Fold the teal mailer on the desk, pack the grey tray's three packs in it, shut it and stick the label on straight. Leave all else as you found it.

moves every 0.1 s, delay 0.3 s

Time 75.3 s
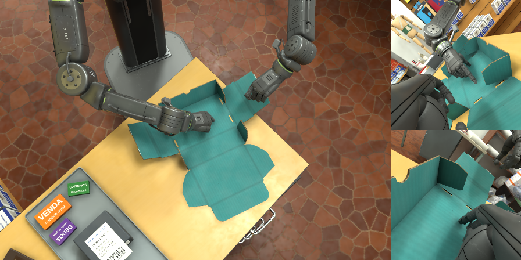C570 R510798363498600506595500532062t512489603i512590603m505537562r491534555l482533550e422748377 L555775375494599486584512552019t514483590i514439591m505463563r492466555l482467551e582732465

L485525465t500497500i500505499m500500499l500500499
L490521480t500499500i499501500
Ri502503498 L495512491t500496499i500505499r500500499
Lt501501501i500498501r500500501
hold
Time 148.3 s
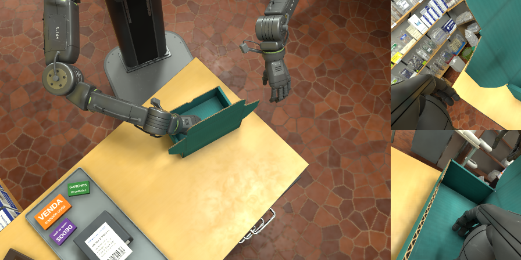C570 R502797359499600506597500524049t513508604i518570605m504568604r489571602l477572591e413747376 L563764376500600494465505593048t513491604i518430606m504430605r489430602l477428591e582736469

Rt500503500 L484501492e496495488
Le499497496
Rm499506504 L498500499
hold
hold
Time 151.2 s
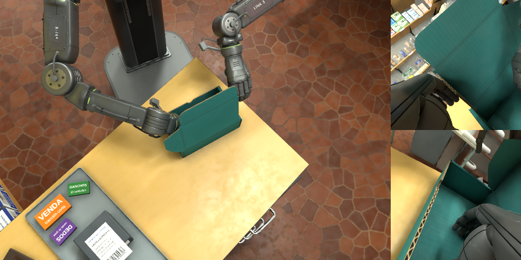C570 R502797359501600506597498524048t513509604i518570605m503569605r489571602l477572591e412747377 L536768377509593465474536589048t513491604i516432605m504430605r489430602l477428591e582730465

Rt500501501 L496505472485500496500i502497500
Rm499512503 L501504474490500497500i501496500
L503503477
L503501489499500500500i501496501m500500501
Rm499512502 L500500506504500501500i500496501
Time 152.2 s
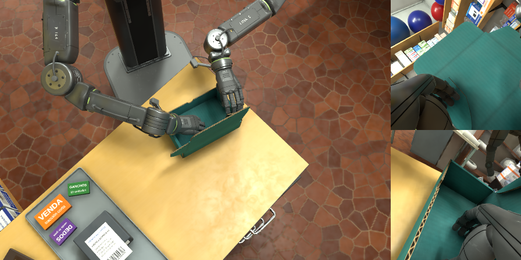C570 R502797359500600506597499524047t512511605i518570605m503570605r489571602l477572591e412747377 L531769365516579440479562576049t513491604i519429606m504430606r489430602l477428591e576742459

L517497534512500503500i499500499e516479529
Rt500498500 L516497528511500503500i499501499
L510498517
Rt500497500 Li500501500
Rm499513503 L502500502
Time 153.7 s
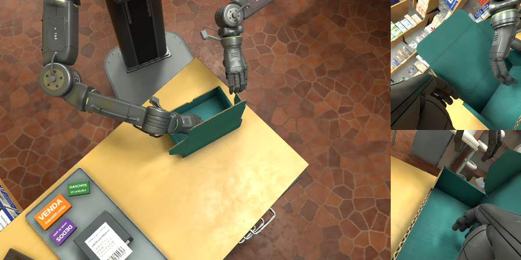C570 R502788358498600507597500525057t513507604i518570605m502582608r489571602l477572591e412743375 L534769386504595468487532594056t513495604i518426605m503426605r489426602l477424591e585731474

R463480479498521499500m500498499 L476504492512516502500
R460485479498522499500 L475505484510513502500e491494467
R459488479498522499500 L475505478509511501500e488493461
R460489480498523499500 L476505475507509501500
R460489479498523499500 L477506474507508501500
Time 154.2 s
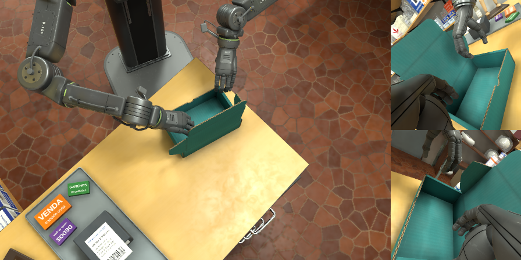C570 R491773351500600505600499505050t513508605i518570605m503570605r489571602l477572591e401735374 L524770388495599487511513599057t513495604i518426605m503426605r489426602l477424591e585726470

R460488479497523499500 L483508471505507501500
R461489479497523499500 L490511469504506500500
R466490480498523499500e473489511 L500516468
R473492479498523499500 L506521470
R487495478499523499500 L508530479500500500500
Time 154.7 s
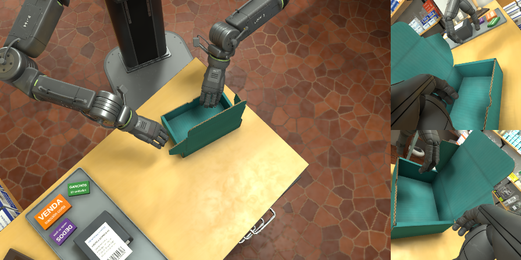C570 R474768342503600501596497471049t513508605i518570605m503570605r489571602l477572591e384731378 L515773377492600499524502597057t513495604i518426605m503426605r489426602l477424591e578724455

R502498477499523500500 L506537489
R514501477499523500500 L503541497
R522503477499523501500 L501541500
R527504478499523500500 L500534501
R529505482499521500500 L500525501e495511498
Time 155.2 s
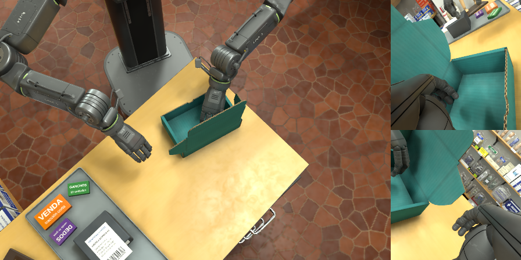C570 R467766332504600498580495440049t513508605i518570605m503570605r489571602l477572591e378728380 L516785367492600502526500597057t513495604i518426605m503426605r489426602l477424591e573729447

R530504493499516500500 L500514502
R531504506
R530503515499504500500
R527502518
R518501514
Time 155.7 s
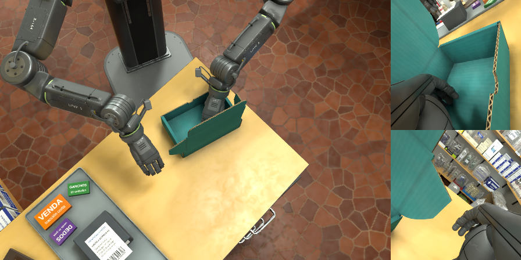C570 R478768324503600497559496419049t513508605i518570605m503570605r489571602l477572591e392731375 L516797367492600501526501597057t513495604i518426605m503426605r489426602l477424591e571736447

hold
R503500503
hold
hold
hold
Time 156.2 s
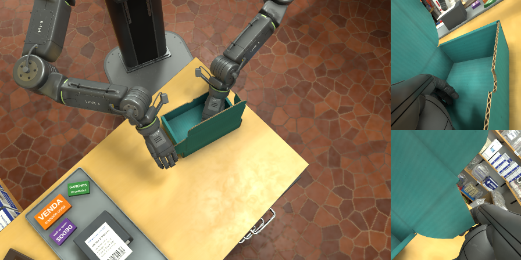C570 R486769329503600496557495418049t513508605i518570605m503570605r489571602l477572591e399733373 L516797367492600501526501597057t513495604i518426605m503426605r489426602l477424591e571736447

hold
hold
L499499502
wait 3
R495499509
R491498517
R488498522e485498503
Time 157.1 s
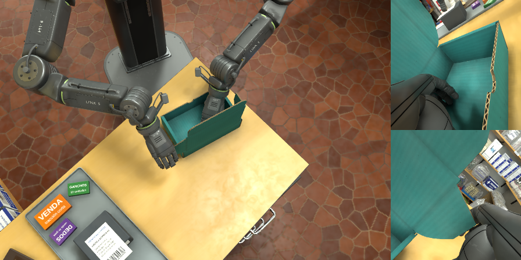C570 R486769329503600496557495418049t513508605i518570605m503570605r489571602l477572591e400733373 L516797367492600501526501597057t513495604i518426605m503426605r489426602l477424591e571736447

R487499524i500499500
R489500526500497500500
R492501528499494499500
R497502529495491496500
R502503529492489493500
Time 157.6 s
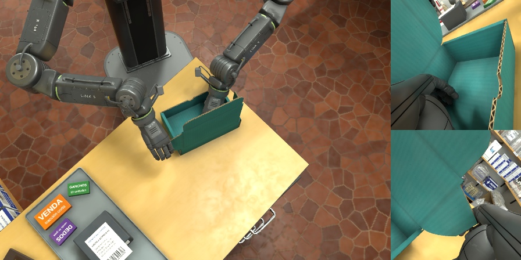C570 R483768336503600496557495418049t513508605i518570605m503570605r489571602l477572591e395733374 L516797367492600501526501597057t513495604i518426605m503426605r489426602l477424591e571736447

R507505526489489490500
R511505523487491488500 Lr500499500
R516505517485494486500
R520505511484497485500
R523506507484499484500
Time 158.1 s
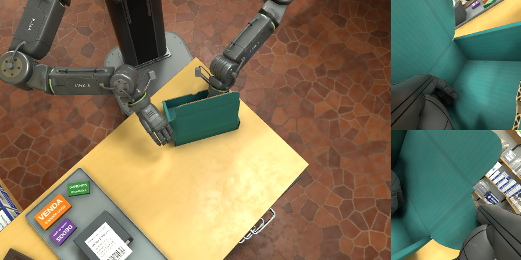C570 R483770347513598486567481428049t513508605i518570605m503570605r489571602l477572591e387735378 L516797367492600501526501597057t513495604i518426605m503426605r489426602l477424591e571736447

R524507504485500484500i500501500
R526508500485500485500e513530509
R526509496486500487500e516528508
R525509492489500490500
R523509489493500493500
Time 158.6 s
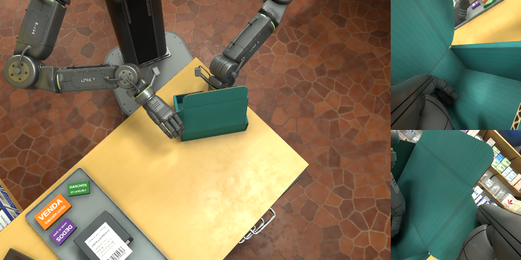C570 R492770350535587466561451438049t513508605i518570605m503570605r489570602l477572591e386745382 L516797367493600501526501597057t513495604i518426605m503426605r489425602l477424591e571736447

R519510486
R514510487
R502509496501501503500i499499500
R489507505503501505500
R481505512505501507500
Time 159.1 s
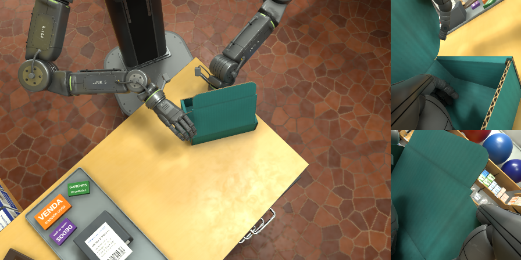C570 R501770347546577456554437445049t513508605i518570605m503570605r489570602l477572591e393753384 L516796368493600501526501597057t513495604i518426605m503426605r489425602l477424591e571736447

R475503514506501508500
R470499512507500508500i501500500e477480499
R466496510508500508500
R462495506508500508500 Lm500499501
R463495502508500508500
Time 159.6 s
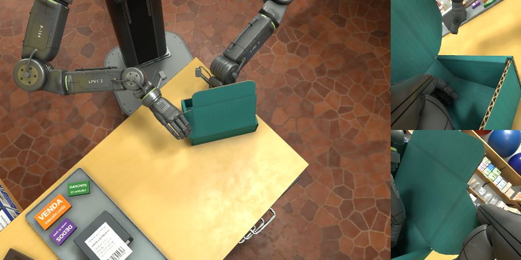C570 R496772350539583461559444441049t513508605i517570605m503570605r489570602l477572591e390751383 L516797367492600501526501597057t513495604i518426605m503426605r489425602l477424591e571736447

R473496500506500506500
hold
hold
hold
hold
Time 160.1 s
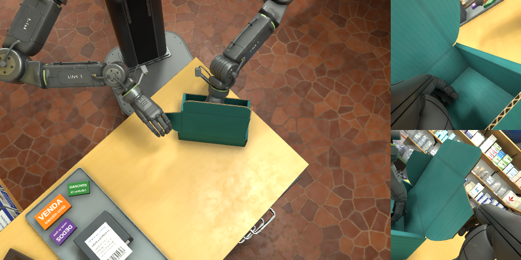C570 R482771352531590470563457436049t513508605i518570605m503570605r489570602l477572591e378741385 L516797367493600501526501597058t513495604i518426605m503425606r489425602l477424591e571736447

Lm500501499
R497499501500500501500t499503500i500497500m500497500r500497500l500496500 L500498501
R486499501501499503500t499505500i500495500m500495500r500495500l500495500 L502493500
R474498502503497505500m500495500 L506488500
R470499509505492506500t500503500i500499500m500499500 L513489498
R474500519506488507500t501508500i500496500m500498500 L521492496
R485502528506484508500t500501500i500499500m500499500 L526496494
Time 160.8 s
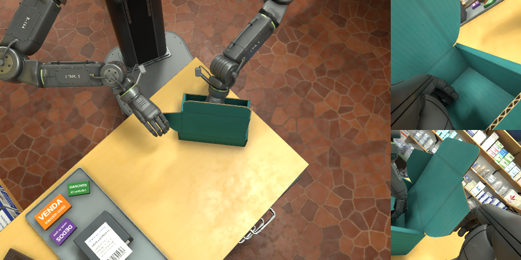C570 R480771352529591471565459436045t513510605i518567605m503568605r489568602l477568591e376739385 L516796367492600501526501597057t513495604i518426605m503426605r489425602l477424591e571735447

R497504535505481508500t500506499i500496499m500497499 L527497494
R513505534504479507500t500498500i500501500m500499500 L520498496
R526508530503478506500t500498500m500501500e521499484
R539509523503478504500m500501500e534503477
R546510517502479503500m500501500e543506475
